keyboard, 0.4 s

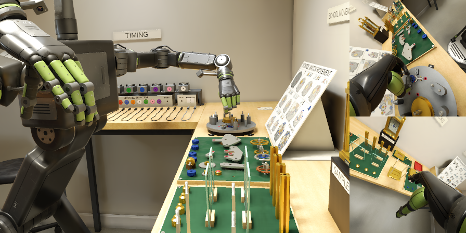R -178 90 472, 0 100 0, 93 0 -36, 96, tips 15 -12 123, 21 106 124, 4 106 125, -13 107 122, -28 104 102. L 191 279 1260, 8 100 -5, 7 5 100, 3, tips 17 -34 106, 18 -60 108, 7 -44 71, -10 -41 62, -22 -40 56. Base. Camera 344, -1 21 98, 100 5 0

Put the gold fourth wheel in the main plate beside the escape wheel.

L> r11 middle -1 0 1 ring 0 0 2 little 0 0 1
